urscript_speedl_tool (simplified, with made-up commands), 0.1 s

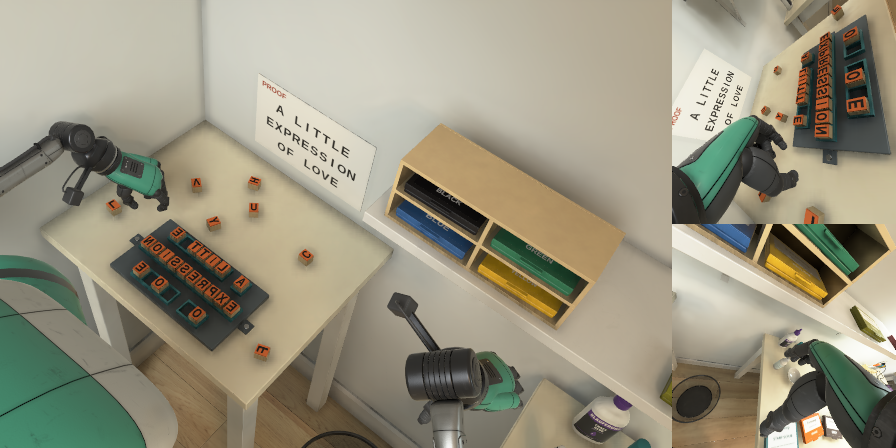R 277 787 354, 0 100 0, 88 0 47, 96, tips 15 -12 123, 21 106 124, 4 106 125, -13 107 122, -28 104 102. L -243 998 816, 0 98 20, -100 -1 2, 21, tips 15 -21 124, 15 -72 125, 6 -43 74, -10 -40 66, -22 -39 60. Base. Camera 1060, 10 77 63, 99 -13 0

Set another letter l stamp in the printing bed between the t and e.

right: speedl(in_tool([0.000, 0.000, 0.000, 0.00, 0.00, 0.00]), a=5)
right: rq_move(0)
right: set_thumb([0.000, 0.000, 0.000])
right: set_index([0.000, 0.000, 0.000])
right: set_middle([0.000, 0.000, 0.000])
right: set_ring([0.000, 0.000, 0.000])
right: set_little([0.000, 0.000, 0.000])
left: speedl(in_tool([-0.095, -0.013, 0.023, -0.33, 0.00, -1.59]), a=5)
left: rq_move(197)
left: set_thumb([0.000, 0.000, 0.000])
left: set_index([0.000, 0.000, 0.000])
left: set_middle([0.000, 0.000, 0.000])
left: set_ring([0.000, 0.000, 0.000])
left: set_little([0.000, 0.000, 0.000])
set_base([0.000, 0.000, 0.00])
